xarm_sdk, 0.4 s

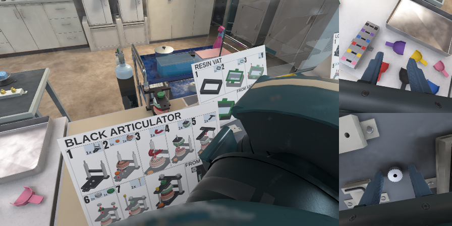R 94 -616 870, 0 -1 -100, -49 -87 1, 45. L 541 388 1140, 68 -19 -71, -26 -97 0, 43. Base. Head -49 43. Camera 84 -62 1417, 48 -55 -69, -75 -66 0
right.set_servo_cartesian([93.8, -615.7, 870.2, 179.7, -0.2, -29.4])
right.set_gripper_position(351)
left.set_servo_cartesian([541.2, 388.1, 1139.9, 179.6, -44.7, -14.8])
left.set_gripper_position(334)
base.move(0.0, 0.0, 0.0)
head.move(-48.8, 43.3)

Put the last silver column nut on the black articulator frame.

right.set_servo_cartesian([93.9, -615.7, 870.3, 179.7, -0.3, -29.4])
right.set_gripper_position(42)
left.set_servo_cartesian([541.2, 388.2, 1139.3, 179.6, -44.7, -14.8])
base.move(-0.1, 0.0, 0.0)
head.move(-48.7, 43.3)
